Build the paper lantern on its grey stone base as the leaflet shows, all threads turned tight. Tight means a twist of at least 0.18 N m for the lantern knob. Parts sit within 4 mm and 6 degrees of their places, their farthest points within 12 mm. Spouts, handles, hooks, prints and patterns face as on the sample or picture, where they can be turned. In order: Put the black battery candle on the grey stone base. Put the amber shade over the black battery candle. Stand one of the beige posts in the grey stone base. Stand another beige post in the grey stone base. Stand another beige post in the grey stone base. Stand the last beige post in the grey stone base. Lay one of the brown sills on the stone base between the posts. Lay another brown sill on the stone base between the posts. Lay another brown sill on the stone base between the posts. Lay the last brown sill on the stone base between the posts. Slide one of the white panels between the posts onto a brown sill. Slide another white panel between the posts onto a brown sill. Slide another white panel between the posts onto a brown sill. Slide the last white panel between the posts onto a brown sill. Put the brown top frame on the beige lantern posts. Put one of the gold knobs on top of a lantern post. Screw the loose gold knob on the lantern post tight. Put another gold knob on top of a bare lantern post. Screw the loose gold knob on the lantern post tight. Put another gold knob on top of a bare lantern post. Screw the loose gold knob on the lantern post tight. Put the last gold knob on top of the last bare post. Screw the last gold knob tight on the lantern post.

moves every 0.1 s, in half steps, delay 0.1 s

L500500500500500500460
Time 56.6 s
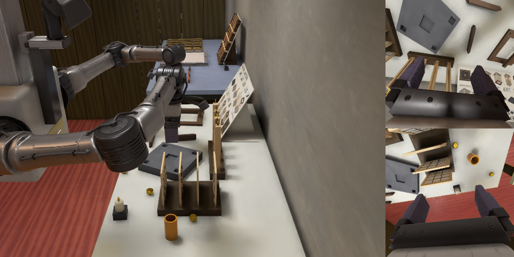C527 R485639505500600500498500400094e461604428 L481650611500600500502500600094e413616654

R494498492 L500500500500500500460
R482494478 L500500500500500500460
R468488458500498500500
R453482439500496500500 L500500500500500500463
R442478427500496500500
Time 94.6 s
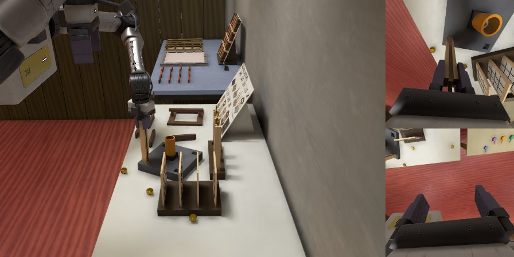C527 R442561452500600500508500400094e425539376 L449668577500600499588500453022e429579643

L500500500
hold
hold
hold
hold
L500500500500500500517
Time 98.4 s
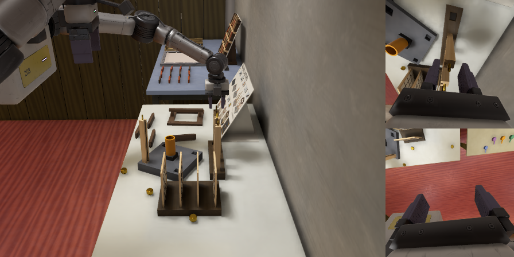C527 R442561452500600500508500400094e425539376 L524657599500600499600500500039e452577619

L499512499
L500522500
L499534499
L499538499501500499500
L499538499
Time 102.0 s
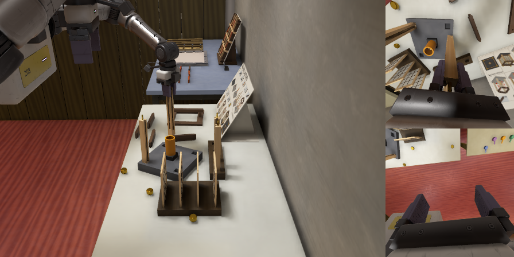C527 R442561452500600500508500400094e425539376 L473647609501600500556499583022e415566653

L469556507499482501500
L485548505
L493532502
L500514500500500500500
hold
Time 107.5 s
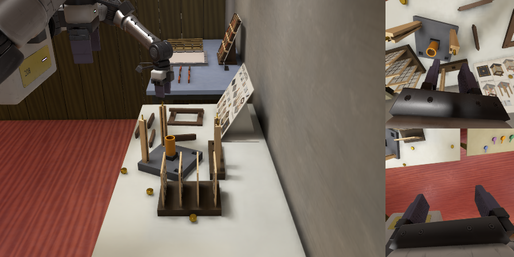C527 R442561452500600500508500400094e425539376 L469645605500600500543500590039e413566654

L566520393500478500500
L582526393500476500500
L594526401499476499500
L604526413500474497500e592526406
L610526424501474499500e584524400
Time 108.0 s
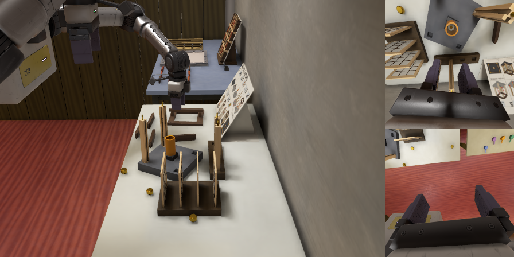C527 R442561452500600500508500400094e425539376 L488649580500600500525500597039e438572637

L616524440500476500500e576522397
L614522454499480499500
L599518468500484497500
L578514479501486499500
L553510488501490499500
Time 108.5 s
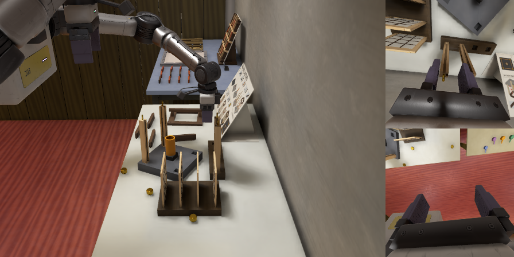C527 R442561452500600500508500400094e425539377 L516655565500600500505500600039e456578611

L535506494500494497500
L517504499
L506502503
L500500503500500500500
hold
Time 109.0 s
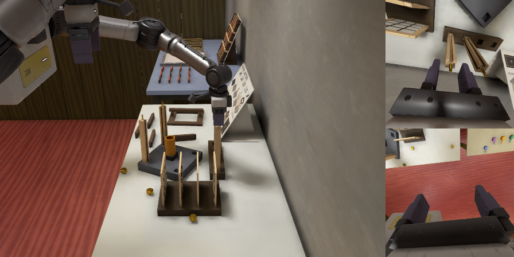C527 R442561452500600500508500400094e425539376 L524657563501600500500500600039e459581603

L500502500
L500512500
L500524500
L500534503
L500536503
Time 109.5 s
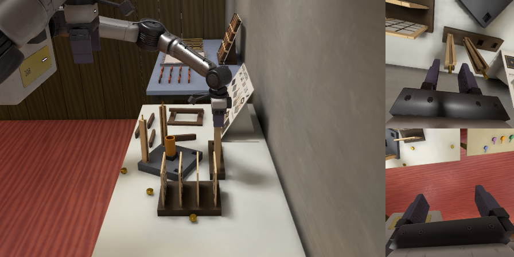C527 R442561452500600500508500400094e425539376 L524659563500600500500500600039e459582603

L499536501
L500532500500502500500
L500524500
L500516500
hold
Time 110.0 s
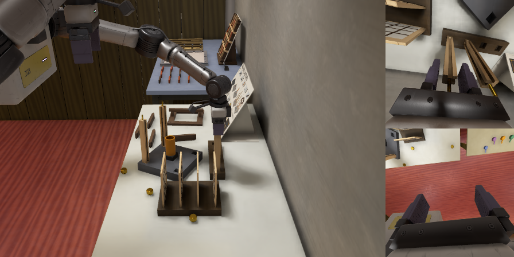C527 R442561452500600500508500400094e425539376 L524668563500600500501500600039e459588600

hold
hold
L500500500500500500471
hold
hold
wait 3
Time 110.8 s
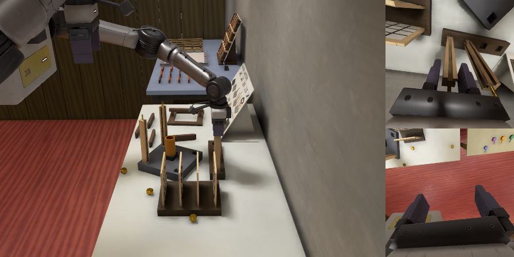C527 R442561452500600500508500400094e425539376 L524668563500600500501500600031e459588599

hold
hold
L500496500
L500482500e503482505
L499462501
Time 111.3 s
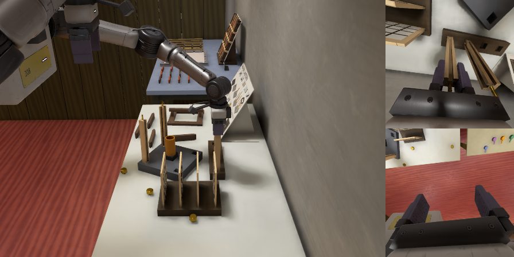C527 R442561452500600500508500400094e425539376 L524668563500600500501500600022e459588599

L494438500500502500500
L482424500500506500500
L462426498500514500500
L440440495500520500500
L412460491499528501500e474464562
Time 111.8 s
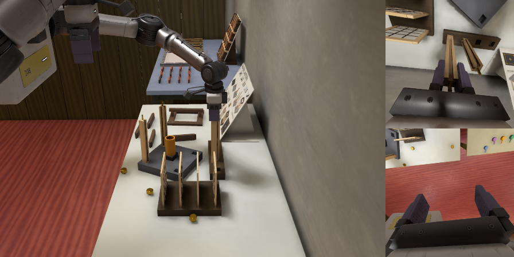C527 R442561452500600500508500400094e425539376 L518652563501600500507500600022e458578608

L392474489500536503500e468470563
L386484489500538503500e469480556
L392494489500536500500e470488548
L409512491500530500500e476498535
L429530493499524501500
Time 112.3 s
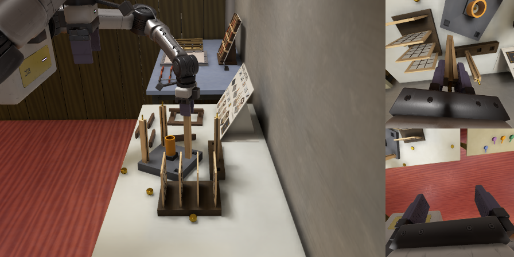C527 R442561452500600500508500400094e425539376 L492646560501600500537500593022e450572623

L454548494500516503500
L473552497500510500500
L489542498
L497528500
L500514500
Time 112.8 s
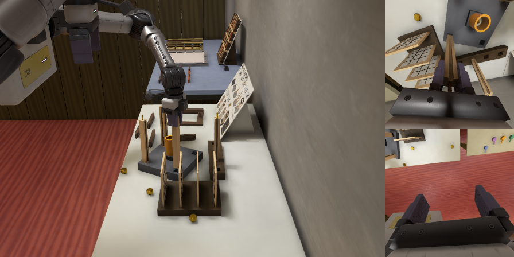C527 R442561452500600500508500400094e425539377 L483657559501600500546500589022e448576625

hold
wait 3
L501502501
L501504501501500501500
L500506500
L500508497
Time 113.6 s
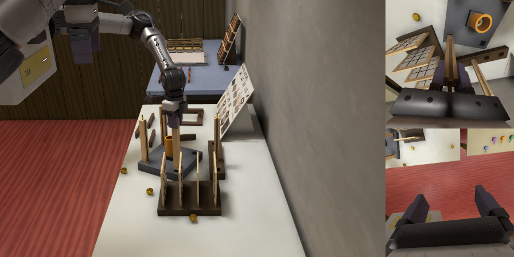C527 R442561452500600500508500400094e425539376 L483659559501600500546500589022e448578625

L500510500
L500510500
L500510500
L500510500
L500512500
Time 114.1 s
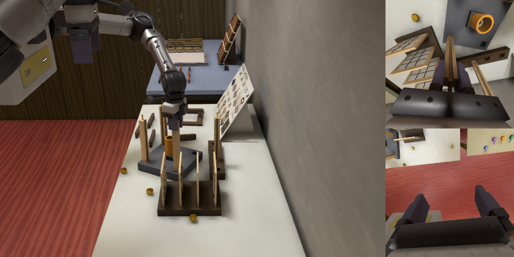C527 R442561452500600500508500400094e425539376 L483661559500600500546500589022e448579624

L499514501
L499516501500500500500
L499514501
L500514500
L500514500
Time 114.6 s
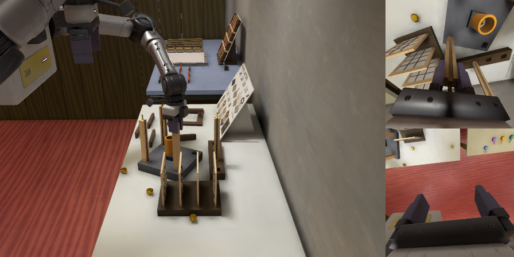C527 R442561452500600500508500400094e425539376 L483664559500600500546500589022e448581623

L499514501
L499516501
L499516501
L499516501
L499516501
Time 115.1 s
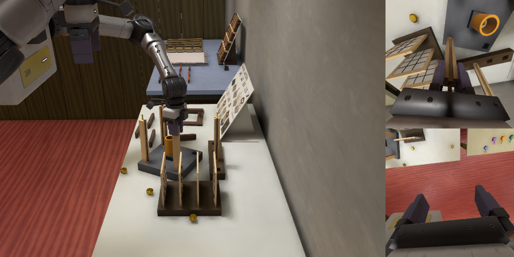C527 R442561452500600500508500400094e425539376 L483666559500600500546500589022e448582623

L499516501e504502493
L499514501
L497516500
L497522500
L499500499500500500500
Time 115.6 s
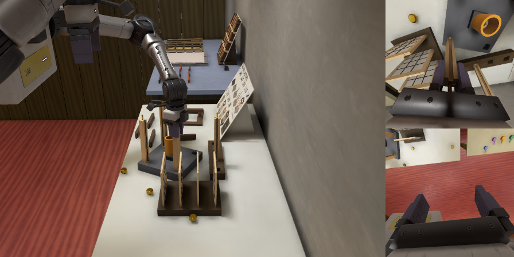C527 R443561452500600500508500400094e425539376 L484668559500600500546500589022e449582622

L497500500
hold
hold
hold
hold
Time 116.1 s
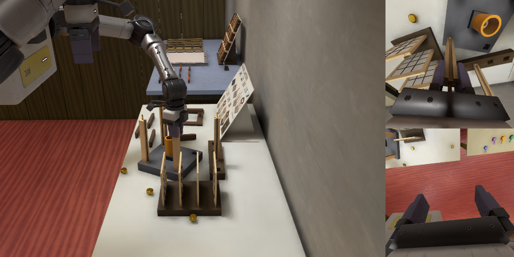C527 R442561452500600500508500400094e425539376 L483668559500600500546500589022e449582622

L500500500500500500517
hold
hold
hold
hold
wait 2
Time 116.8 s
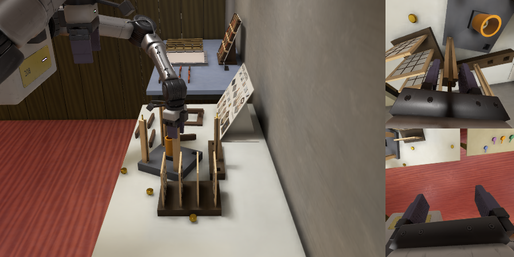C527 R442561452500600500508500400094e425539376 L483668559500600500546500589039e449582622

L500488500
L500468500
L500440500
L501420501
L510414507501496501500e498450517
L523424513501492501500
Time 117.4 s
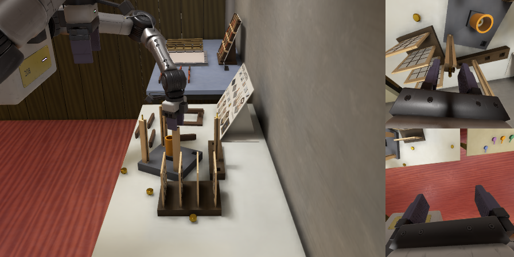C527 R442561452500600500508500400094e425539376 L483657559500600500546500589039e448577625

L544450523500486500500
L561476533500480500500
L582504544500472500500
L601522552500466500500
L605532556500466500500e522516466
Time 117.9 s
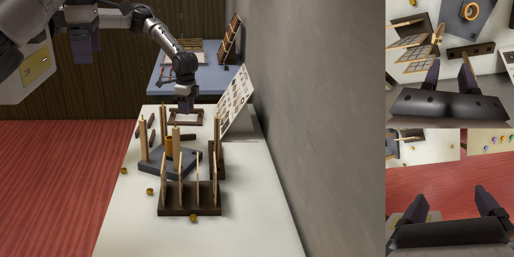C527 R442561452500600500508500400094e425539376 L496646566500600500533500595039e448571626

L602532554500466497500
L588532546500470497500
L570534536501476499500
L550528526501484499500
L532520515501490499500
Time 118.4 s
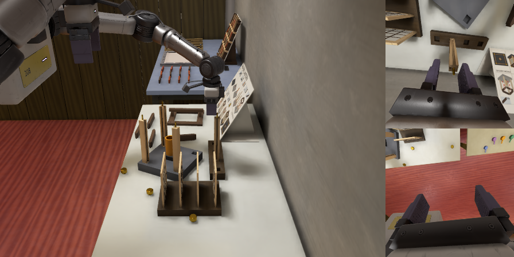C527 R442561452500600500508500400094e425539376 L520654579500600500506500600039e454577616

L516510509
L504506504500498500500
L501502501
hold
hold
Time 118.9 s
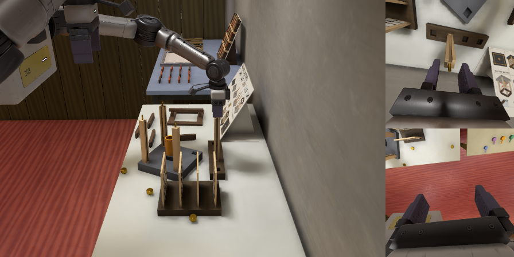C527 R442561452500600500508500400094e425539376 L524657581500600500501500600039e455580613

L500512500
L500528500
L497542500
L499546499
L499542499
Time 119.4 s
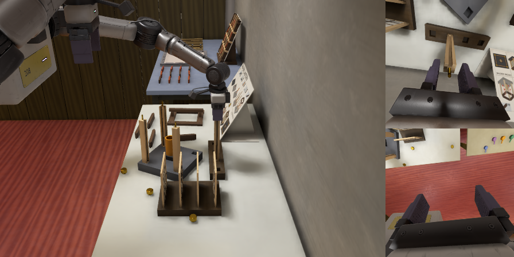C527 R442561452500600500508500400094e425539376 L524662581500600500501500600039e455583611

L500530500
L500516500
hold
hold
L500500500500500500471
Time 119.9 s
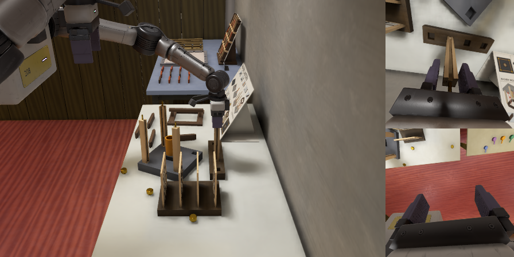C527 R442561452500600500508500400094e425539376 L524668581500600500501500600039e455587608

hold
hold
hold
hold
hold
hold
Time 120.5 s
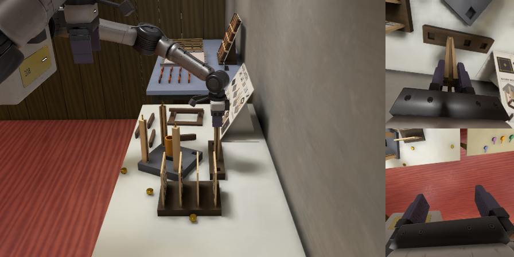C527 R442561452500600500508500400094e425539376 L524668581500600500501500600022e455587608

L500488500
L500472500e501476511
L497452503500502500500
L493436507500504500500
L477436514500514500500
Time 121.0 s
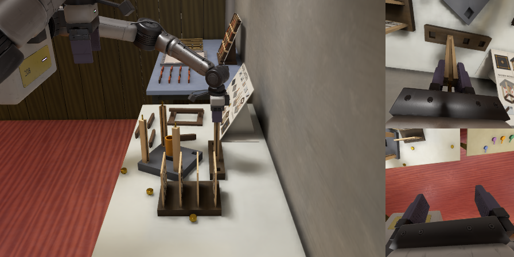C527 R442561452500600500508500400094e425539376 L523662581500600500502500600022e455583611

L457446524500526500500
L438462533500536500500
L424474540500544500500e450466576
L424488540499544501500
L435500533499538501500
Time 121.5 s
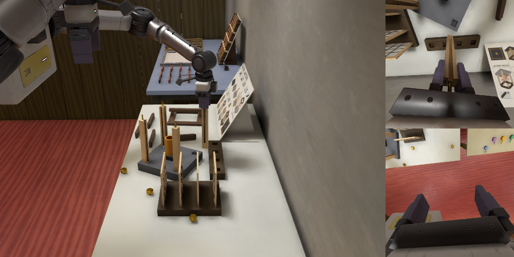C527 R442561452500600500508500400094e425539376 L510650588501600500530500595022e447574627

L455520524499526501500
L471536514500516500500
L486540506501508501500
L495530503
L500518500
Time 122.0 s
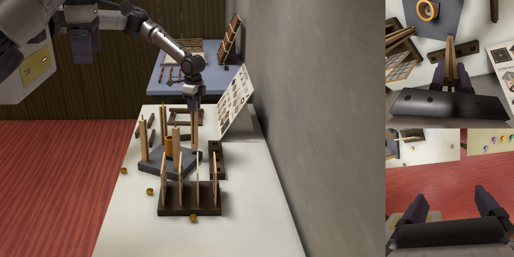C527 R442561452500600500508500400094e425539376 L501657593500600500546500589022e440575635

hold
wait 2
L501500501
L501502501
L500506500
L500506500
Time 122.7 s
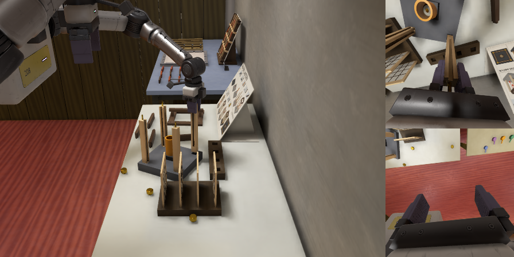C527 R442561452500600500508500400094e425539376 L501658593500600500546500589022e440576634

L500508500
L500508500
L500510500
L500510500
L500512500
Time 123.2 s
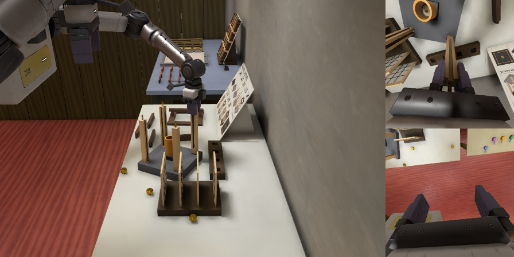C527 R442561452500600500508500400094e425539376 L501661593500600500546500589022e440577634

L500512500
L500514500
L500514500
L500514500
L497516500
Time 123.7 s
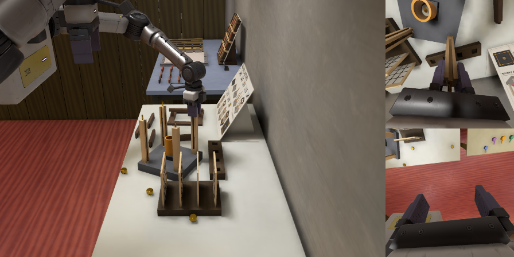C527 R442561452500600500508500400094e425539376 L501663593500600500546500589022e441578633

L497518500
L499518501
L499516501
L499516501
L499516501
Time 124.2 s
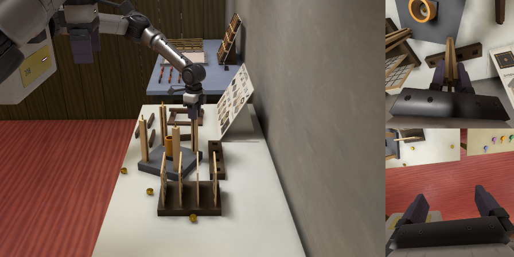C527 R442561452500600500508500400094e425539376 L501666593500600500546500589022e441580632

L499518501
L497518500
L497518500
L497518500
L497522500
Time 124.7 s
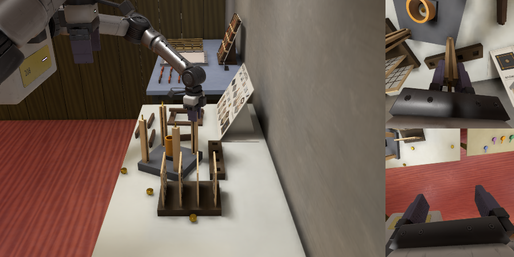C527 R442561452500600500508500400094e425539376 L501668593500600500546501589022e441581631

L499500499500500500500
hold
hold
L500500500500500500500
hold
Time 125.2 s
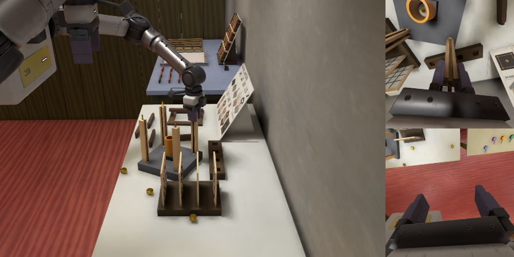C527 R442561452500600500508500400094e425539376 L501668593500600500546500589022e441581632

hold
L499502501500500500517
hold
hold
hold
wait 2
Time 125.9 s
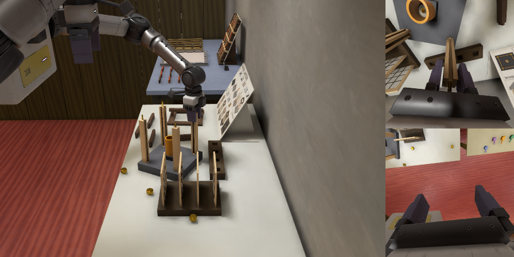C527 R442561452500600500508500400094e425539376 L501668593500600500546500589034e441581632

L501496499
L500482500
L500460500
L501434501
L501416501500502500500
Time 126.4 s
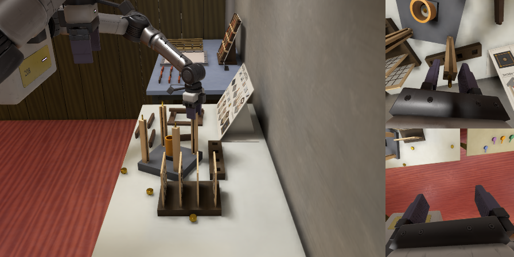C527 R442561452500600500508500400094e425539376 L501663593500600500546500589039e440580633

L503418505500510500500
L503432511500518500500e491462516
L510458519500532500500
L516482527500548500500
L519510539500566500500
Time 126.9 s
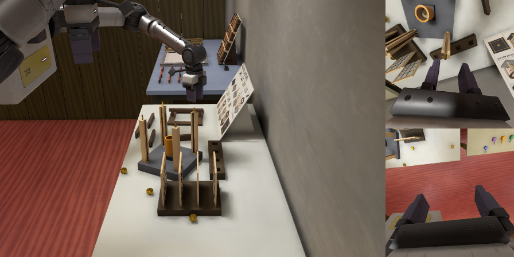C527 R442561452500600500508500400094e425539376 L502646596500600500561500580039e438571637

L520530547500582500500
L518550551500592500500
L513564549500594500500e507524490
L501580547500596500500
L494590546500596500500
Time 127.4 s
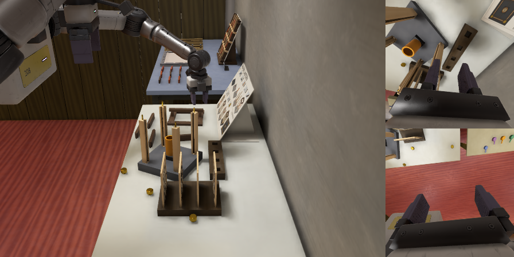C527 R442561452500600500508500400094e425539376 L506657608500600499599500517039e438575636

L483598543500596500500
L477600538501596499500
L468598536501596499500e492546491
L464598535500596500500e491544489
L461594532500592500500e488546489
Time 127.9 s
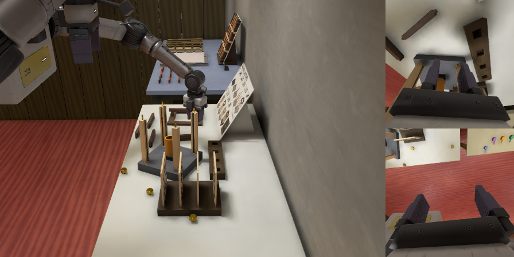C527 R442561452500600500508500400094e425539376 L501682619499600500577500437039e437587634

L456590528500588500500e484548491
L459574522500574500500e485540492
L466560518500560500500
L477542511500542497500
L485528508499528499500
